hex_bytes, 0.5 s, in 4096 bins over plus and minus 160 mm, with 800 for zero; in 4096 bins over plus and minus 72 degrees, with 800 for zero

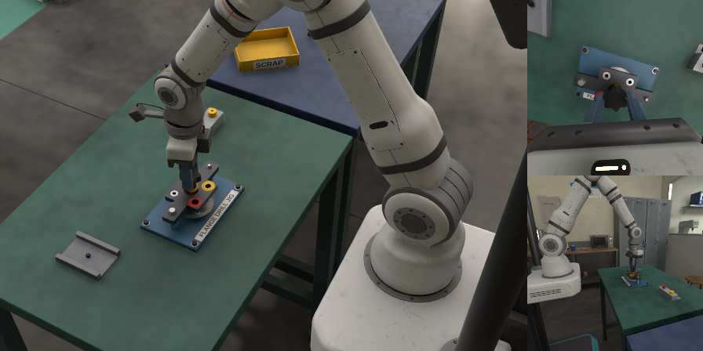R -146 1000 968, 0 100 0, 13 0 99, 37. Base. Camera 1099, 0 72 69, 100 0 0

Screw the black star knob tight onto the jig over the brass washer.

8007FD8047FE801EA6FF0800800800
